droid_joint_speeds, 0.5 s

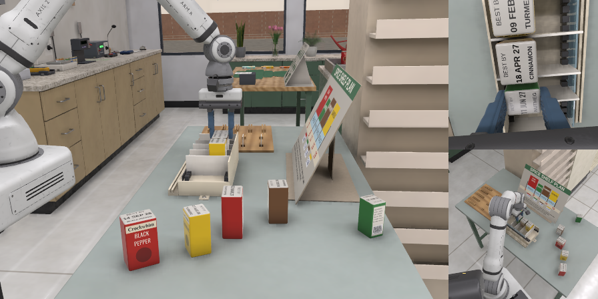R joints 55 34 104 -1 42 117, 360 -437 115, -2 0 -100, -16 99 0, 39. Torso joints 551. Base. Camera -710 -741 418, 92 26 -30, 26 -97 -2

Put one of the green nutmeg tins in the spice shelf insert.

[0.00, 0.03, -0.01, 0.01, -0.03, -0.01, 0.55, 0.000, 0.000, 0.000, 0.000]
